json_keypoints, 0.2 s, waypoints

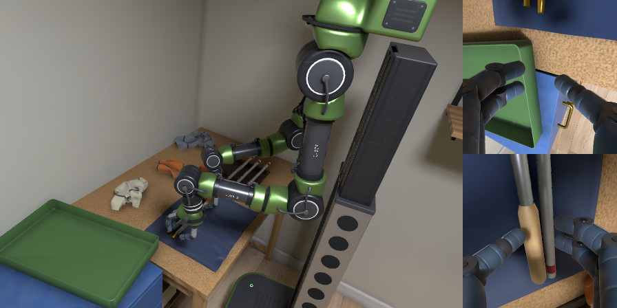R 423 29 62, 38 -5 -93, 92 -13 38, 29, tips 0 -24 145, 12 23 147, -12 22 147. L 394 288 143, 42 -6 -90, -90 13 -43, 30, tips 0 24 146, 12 -23 146, -12 -23 146. Base. Camera 36 956 939, 25 -81 -52, -92 -37 13
{"right": {"points": [377.4, 34.5, 173.5, 400.1, 31.9, 53.2, 444.9, 25.7, 71.7], "thumb": [0.0, -23.6, 145.3], "index": [11.5, 22.6, 146.7], "middle": [-11.5, 22.1, 147.0]}, "left": {"points": [343.5, 295.5, 251.8, 371.5, 291.3, 132.5, 416.5, 285.0, 153.8], "thumb": [0.0, 24.1, 145.7], "index": [11.5, -23.1, 146.4], "middle": [-11.5, -23.2, 146.4]}, "base": [0.0, 0.0, 0.000]}

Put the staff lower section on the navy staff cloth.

{"right": {"points": [381.1, -16.4, 185.1, 397.3, -18.9, 63.7, 442.7, -25.4, 79.6], "thumb": [0.0, -23.7, 145.3], "index": [11.5, 22.7, 146.6], "middle": [-11.5, 22.3, 147.0]}, "left": {"points": [343.8, 295.3, 251.7, 371.9, 291.3, 132.5, 416.7, 285.0, 153.7], "thumb": [0.0, 24.0, 145.8], "index": [11.5, -23.6, 146.0], "middle": [-11.5, -23.8, 146.5]}, "base": [0.2, 0.0, 0.000]}
